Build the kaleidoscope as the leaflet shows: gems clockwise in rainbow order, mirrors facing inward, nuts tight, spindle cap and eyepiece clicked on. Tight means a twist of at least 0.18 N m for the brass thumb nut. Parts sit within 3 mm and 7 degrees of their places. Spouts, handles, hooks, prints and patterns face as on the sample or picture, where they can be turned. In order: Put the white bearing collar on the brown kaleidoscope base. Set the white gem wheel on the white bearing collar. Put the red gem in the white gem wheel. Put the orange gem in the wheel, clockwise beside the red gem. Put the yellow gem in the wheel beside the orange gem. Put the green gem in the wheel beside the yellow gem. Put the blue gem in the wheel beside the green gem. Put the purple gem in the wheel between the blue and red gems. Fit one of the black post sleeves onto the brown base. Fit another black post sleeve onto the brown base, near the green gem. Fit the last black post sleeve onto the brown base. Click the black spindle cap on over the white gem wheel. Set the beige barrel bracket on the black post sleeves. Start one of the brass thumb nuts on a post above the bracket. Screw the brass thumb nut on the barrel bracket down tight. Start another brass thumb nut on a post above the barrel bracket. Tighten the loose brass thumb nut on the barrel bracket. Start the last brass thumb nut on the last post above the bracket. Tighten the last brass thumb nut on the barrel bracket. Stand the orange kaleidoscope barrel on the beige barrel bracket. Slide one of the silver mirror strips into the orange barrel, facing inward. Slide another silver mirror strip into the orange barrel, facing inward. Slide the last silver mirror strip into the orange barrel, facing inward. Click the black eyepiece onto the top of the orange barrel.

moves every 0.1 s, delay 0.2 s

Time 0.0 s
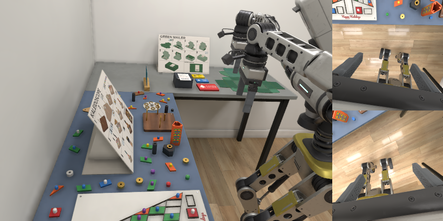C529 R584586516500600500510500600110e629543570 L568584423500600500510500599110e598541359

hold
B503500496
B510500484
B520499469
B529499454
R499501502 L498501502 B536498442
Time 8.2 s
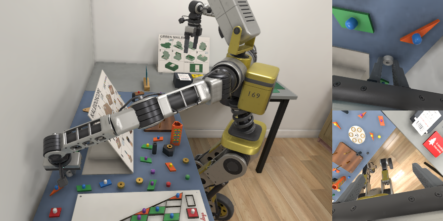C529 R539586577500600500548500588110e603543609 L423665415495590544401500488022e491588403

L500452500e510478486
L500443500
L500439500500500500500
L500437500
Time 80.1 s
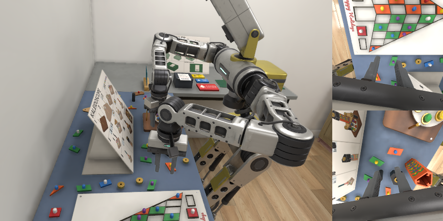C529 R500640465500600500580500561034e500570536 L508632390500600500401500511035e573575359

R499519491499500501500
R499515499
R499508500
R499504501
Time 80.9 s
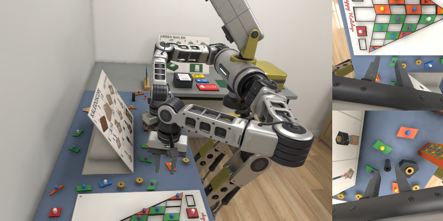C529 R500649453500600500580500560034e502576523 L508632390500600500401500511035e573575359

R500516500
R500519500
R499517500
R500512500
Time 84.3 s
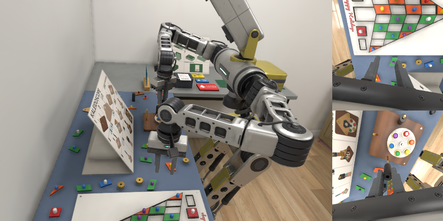C529 R505629497500600500578500563018e506563568 L508632390500600500401500511035e573575359

R500517501
R501518501
R500515500
R500512499
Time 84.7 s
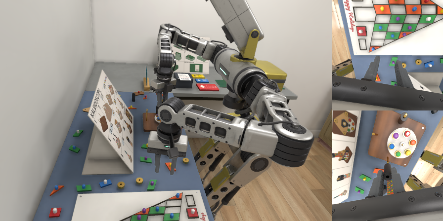C529 R505633497500600500578500563018e505565568 L508632390500600500401500511035e573575359

R500511500
R500509501
R500507500
hold
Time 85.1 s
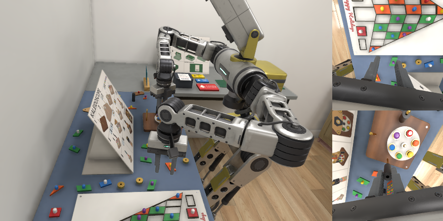C529 R505639497500600500578500563018e504568568 L508632390500600500401500511035e573575359

R500501500
hold
hold
R500507500
R500516500
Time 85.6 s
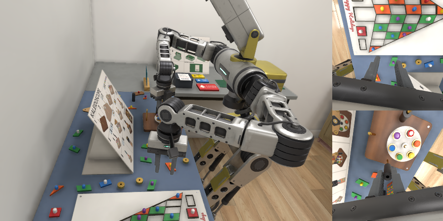C529 R505641497500600500578500563018e504569567 L508632390500600500401500511035e573575359

R500522500
R500523500
R500520500
R500516500
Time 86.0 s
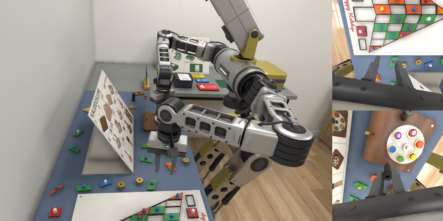C529 R505647497500600500578500563018e503572567 L508632390500600500401500511035e573575359

R500510500
R500506500
R500503500
hold
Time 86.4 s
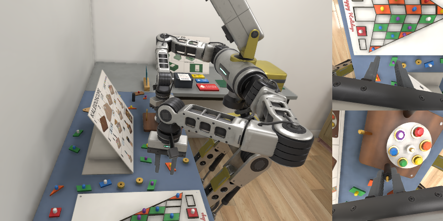C529 R505654497500600500578500563018e503576566 L508632390500600500401500511035e573575359

hold
R500500500500500500509
hold
hold
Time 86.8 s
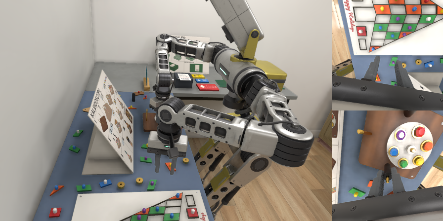C529 R505654497500600500578500563018e503577566 L508632390500600500401500511035e573575359

hold
R500495500
R500487500e501489500
R497479504
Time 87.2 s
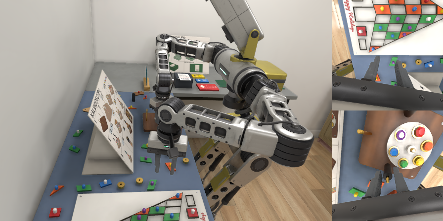C529 R505654497500600500578500563027e503577566 L508632390500600500401500511035e573575359

R493475512
R485478525500501500500
R477487540
R472495549500501500503
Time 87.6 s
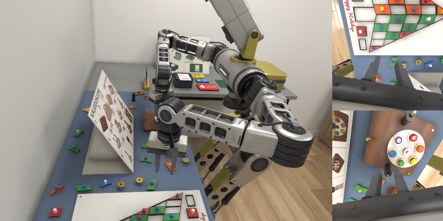C529 R502645501500600500578500563027e504572569 L508632390500600500401500511035e573575359

R470499551
R470501551
R470501551e523501529
R470500551501501500500
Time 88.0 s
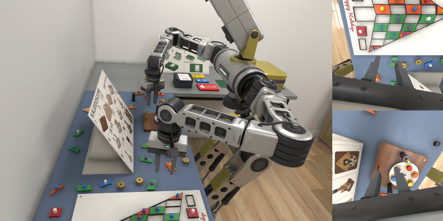C529 R491643522500600500579500562030e514571586 L508632390500600500401500511035e573575359

R470500550
R470500551
R470500551500501500503
R472502549
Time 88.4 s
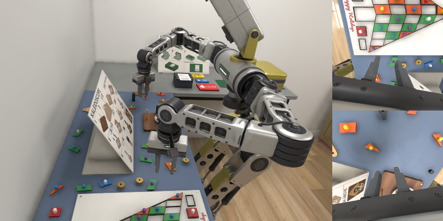C529 R478643544500600500579500561030e523573597 L508632390500600500401500511035e573575359

R474506545
R479509535e500501500
R487511522
R493510510501500501500
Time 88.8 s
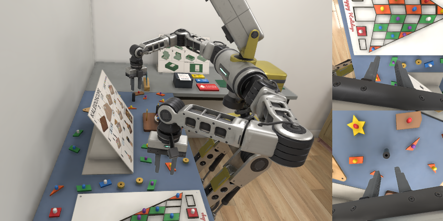C529 R467645565501600499580500560033e527575601 L508632390500600500401500511035e573575359

R497509504
R499506501
hold
R500500499
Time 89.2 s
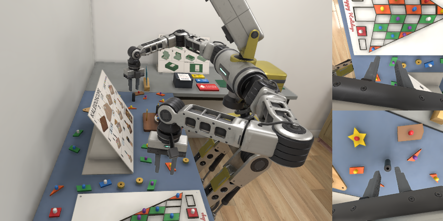C529 R464649569500600500580500560033e527576600 L508632390500600500401500511035e573575359

hold
hold
R500508500
R500516500
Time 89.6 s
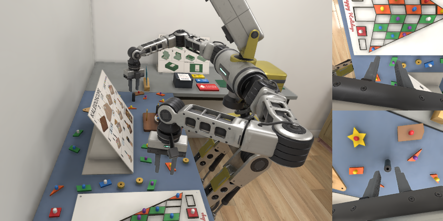C529 R464649569500600500580500560033e526576600 L508632390500600500401500511035e573575359

R500519500
R500517500
R500512500
R501508500
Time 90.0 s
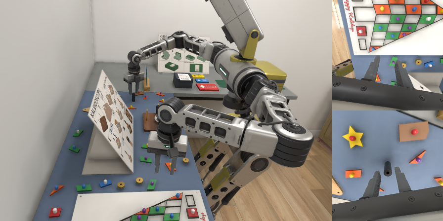C529 R464655569500600500580500560033e526578599 L508632390500600500401500511035e573575359

hold
hold
R500500500500500500482
hold
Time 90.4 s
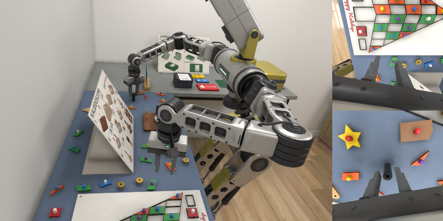C529 R464658569500600500580500560033e525579599 L508632390500600500401500511035e573575359

hold
hold
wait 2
R500490500
R501480498
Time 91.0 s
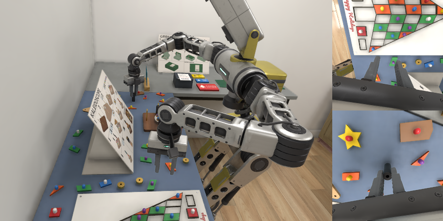C529 R464658569500600500580500560018e525579599 L508632390500600500401500511035e573575359

R506472486
R511470472
R516470459
R520473451500499499500e493485492
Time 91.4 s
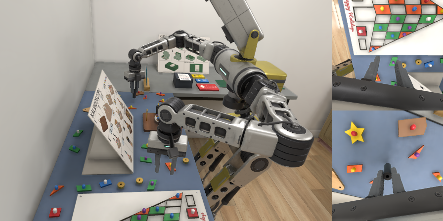C529 R466649565500600500580500560018e526577600 L508632390500600500401500511035e573575359

R522475448
R522476447500499500500
R523477446
R523479446499499500500
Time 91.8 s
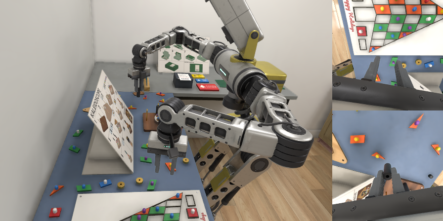C529 R474638544500600501579500561018e523571597 L508632390500600500401500511035e573575359

R521482448
R520486453500499499500e482485471
R516493464e486489476
R510499476
